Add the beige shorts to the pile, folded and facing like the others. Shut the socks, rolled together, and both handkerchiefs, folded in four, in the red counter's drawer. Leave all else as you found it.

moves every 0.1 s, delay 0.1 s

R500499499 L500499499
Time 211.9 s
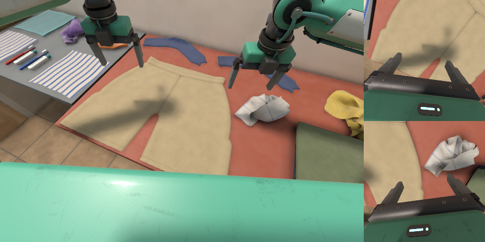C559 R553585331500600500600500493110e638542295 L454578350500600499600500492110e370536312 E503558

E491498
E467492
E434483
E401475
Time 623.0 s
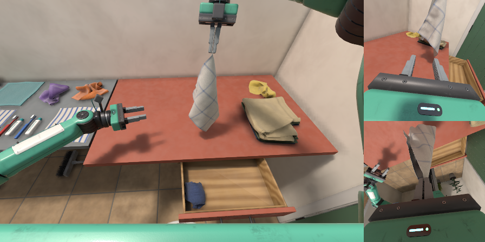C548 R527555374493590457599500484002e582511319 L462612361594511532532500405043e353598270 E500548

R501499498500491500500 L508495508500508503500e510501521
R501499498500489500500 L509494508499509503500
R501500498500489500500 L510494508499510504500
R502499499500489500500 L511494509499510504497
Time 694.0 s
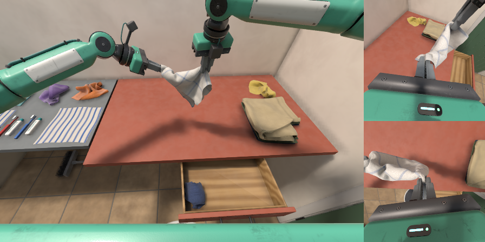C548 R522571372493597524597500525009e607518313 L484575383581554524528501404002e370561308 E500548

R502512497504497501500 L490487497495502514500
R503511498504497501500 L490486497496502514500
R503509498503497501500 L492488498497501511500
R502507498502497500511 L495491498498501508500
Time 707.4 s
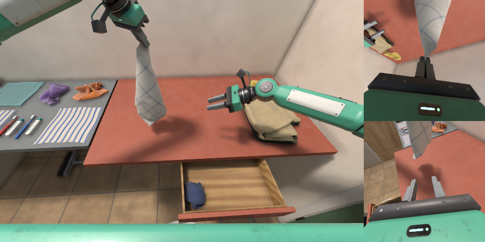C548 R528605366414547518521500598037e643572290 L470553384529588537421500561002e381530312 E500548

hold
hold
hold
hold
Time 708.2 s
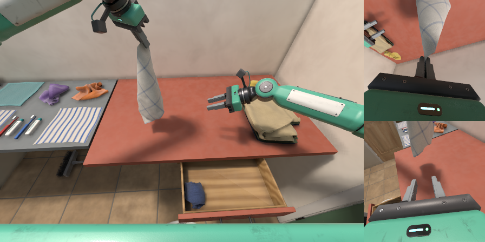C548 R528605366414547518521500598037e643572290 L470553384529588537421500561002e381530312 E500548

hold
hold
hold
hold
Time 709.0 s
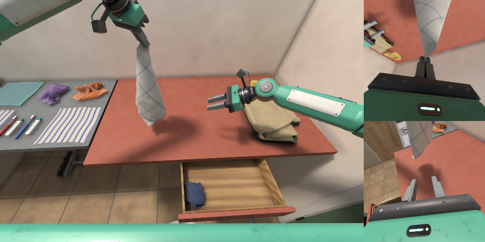C548 R528605366414547518521500598037e643572290 L470553384529588537421500561002e381530312 E500548

hold
hold
hold
hold
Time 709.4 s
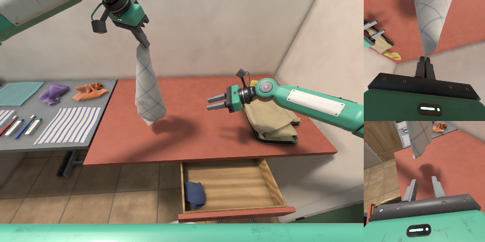C548 R528605366414547518521500598037e643572290 L470553384529588537421500561002e381530312 E500548

hold
hold
hold
hold
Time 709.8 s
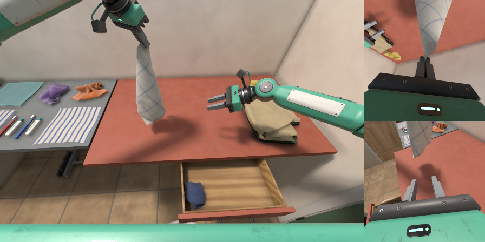C548 R528605366414547518521500598037e643572290 L470553384529588537421500561002e381530312 E500548

hold
hold
hold
hold
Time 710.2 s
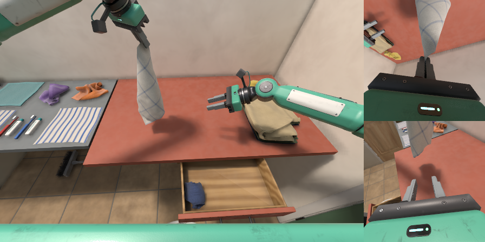C548 R528605366414547518521500598037e643572290 L470553384529588537421500561002e381530312 E500548

hold
L499499498500498500500
L499499498500496500500
L500499498500495500500
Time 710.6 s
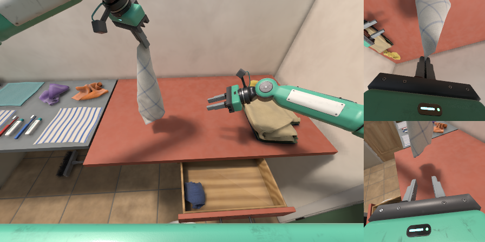C548 R528605366414547518521500598037e643572290 L470553384528588538420500560002e381530312 E500548

L500499497500493500500e504493500
L499499497500490501500
L499499497500488500500
L499499497500486500500
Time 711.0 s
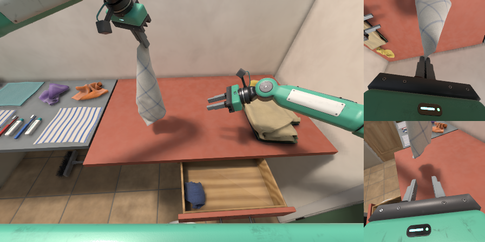C548 R528605366414547518521500598037e643572290 L470553384523588541413500549002e382527312 E500548

L499499497500484500500
L499499497500483500500
L499499496500483500500
L498499496500483500500
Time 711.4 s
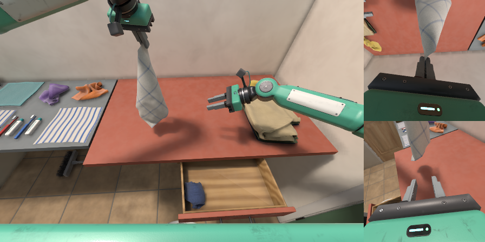C548 R528605366414547518521500598037e643572290 L470553383513588545404500527002e384525312 E500548

L499499496499483500500
L499500496499483500500e512490503
L499499497500483500500
L499499496500484500500
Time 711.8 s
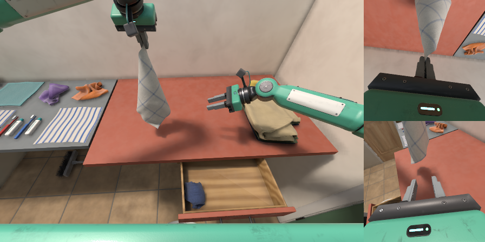C548 R528605366414547518521500598037e643571290 L469553382501589546400500502002e388521313 E500548

L498499496500483500500
L498499497500483500500
L499499497500483500500
L499500497500484500500
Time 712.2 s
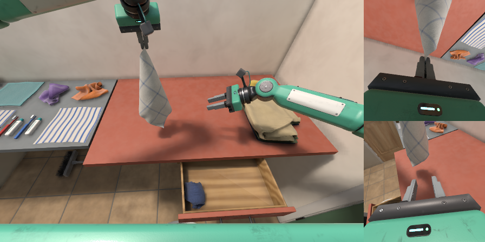C548 R528605366414547518521500598037e643571290 L469553381490589545403500477002e392518314 E500548

L498499496499483500500
L498499496499483500500e514493504
L499499496500483500500e514493504
L499499496500484500500e513495504
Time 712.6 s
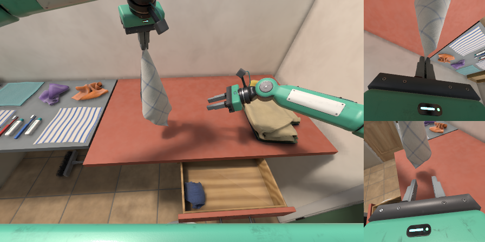C548 R528605366414547518521500598037e643572290 L469553380479589540411500454002e398515315 E500548

L498500497500484500500
L498499497500483500500
R498499499 L498499496500483500500
R497498498 L499499496500483499500e514492501
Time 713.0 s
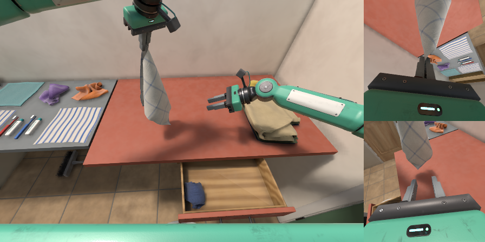C548 R528606366414547518521500598037e643572290 L468553379469589534426500433002e403513317 E500548

R496498498 L499500496500483499500e516485497
R495498497500499500500 L498499496500483500500e517483496
R494499497 L498499497500485500500e516485497
L499499498500491500500
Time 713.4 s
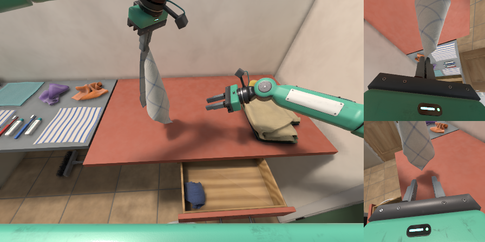C548 R527605365413547518520500598037e642571291 L468553378462589525445500417002e408508316 E500548

R498499499
L498499499500499499500
hold
L499499498
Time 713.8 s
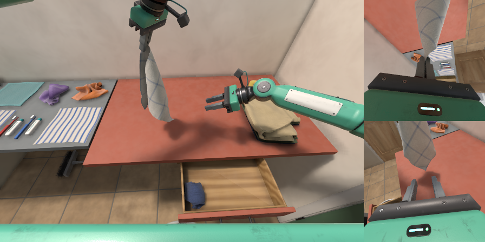C548 R526605365413547518520500598037e642572291 L468553378462589523450500414002e411506315 E500548

hold
hold
R496499498500500501500 L499499498500493500500
R492499498 L498500497500486500500e514494500
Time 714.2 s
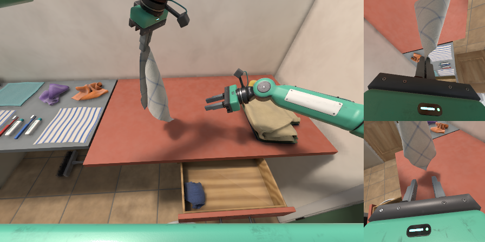C548 R526605365413547518520500598037e642572291 L468553378461590522450500413002e410506315 E500548

R490499497 L498500497500483500500e517489497
R490498497501500501500 L498498496500483500500
R489497496 L498499496500483500500e515493500
R488498496500499501500 L498500496500483499500e516491498
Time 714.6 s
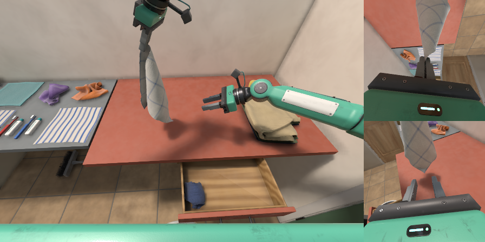C548 R522605365412545518520500598037e640572293 L468553377457589512473500404002e416502314 E500548

R488498496500499501500 L498499496500484499500e514495500
R488499496 L498499496500484499500e511501503
R487498497501500501500 L498500497500483500500
R487498497 L498500497500483500500
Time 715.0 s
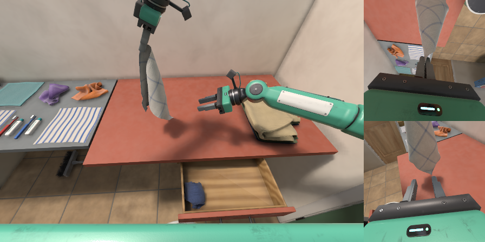C548 R518604363412544517519500598037e639572295 L467553376456590501498500400002e421499314 E500548

R487498496500500502500 L498499497500483500500
R487498496 L498499496500483499500
R487499496500499501500 L498500496500484499500
R487498496501499501500 L498500496500484500500e507503504
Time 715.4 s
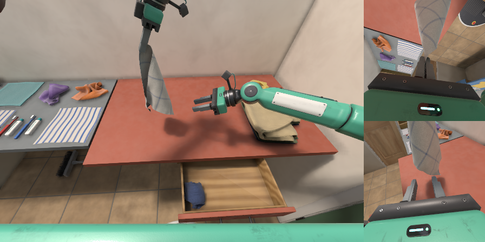C548 R512604362411542517519500598037e637573297 L467553375458590490523500403002e423501315 E500548

R487498496 L498500496500483500500e507502503
R488498496500500501500 L499498496500483500500
R488498496 L498499496500483499500
R488498496500499501500 L498500497500483499500
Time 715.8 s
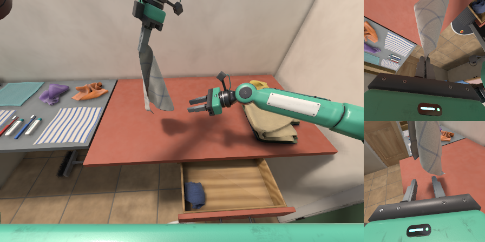C548 R507604361410540517518500598037e634573300 L467553374461590480547500411002e425502316 E500548

R489498497501499501500 L497500497500483500500
R490498497501500501500e494500506 L498499496500483500500
R491498497500500501500e494499506 L498499496501484500500
R491498497500500501500e495501505 L498499496501484500500
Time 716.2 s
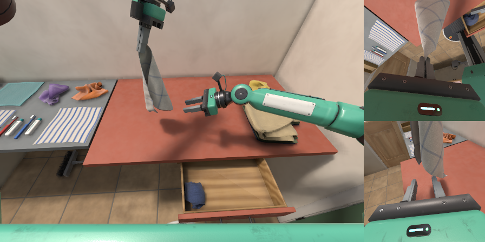C548 R503603360409539516518500598037e632573302 L466553373468590471567500426002e424503317 E500548

R493499497e495503504 L498499496500483499500e501502501
R494499497e495502504 L499499497500483499500
R495498498500500501500e496502503 L499499497500485500500
L499499497500487500500
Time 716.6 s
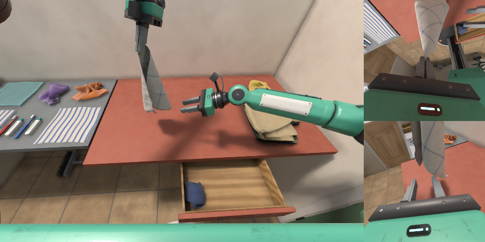C548 R500603360409538516517500598037e631573303 L466553372476590464583500445002e423503316 E500548

R498499499 L498500497501489500500
L499499497501491500500e495507504
L499499497500493499500
L498500498500495499500
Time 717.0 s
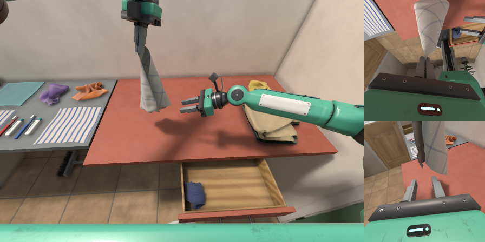C548 R500603360409537516517500598037e630573304 L466553372481591462590501457002e421504317 E500548

hold
R499499498
hold
hold
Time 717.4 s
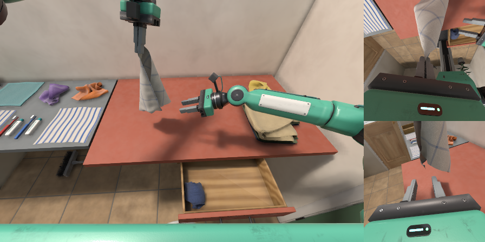C548 R500603360409537516517500598037e630573304 L466554371484591461592500461002e420505317 E500548

hold
hold
hold
hold
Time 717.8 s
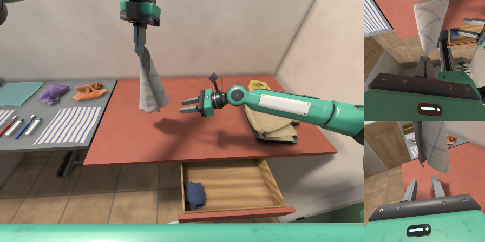C548 R500603360409537516517500598037e630573304 L466554371484591461592500461002e420505317 E500548

hold
hold
hold
hold
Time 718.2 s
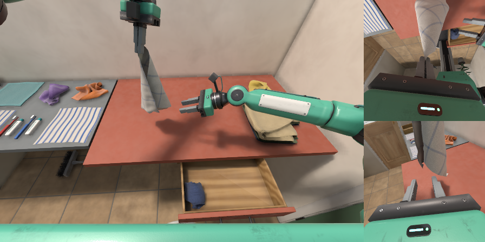C548 R500603360409537516517500598037e630573304 L466554371484591461592500461002e420505317 E500548

hold
hold
hold
hold
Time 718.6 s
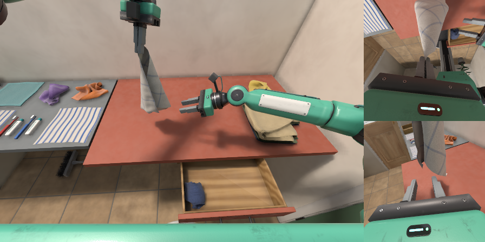C548 R500603360409537516517500598037e630573304 L466554371484591461592500461002e420505317 E500548

hold
hold
hold
hold
